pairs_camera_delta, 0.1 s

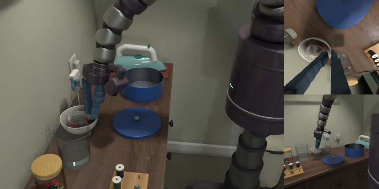R -183 78 1110, -21 92 34, 77 37 -52, 12. Camera 778, 0 -84 -55

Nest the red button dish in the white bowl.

position x=+5 y=+1 z=-2 rotation rx=+0.0 ry=+0.2 rz=-0.5
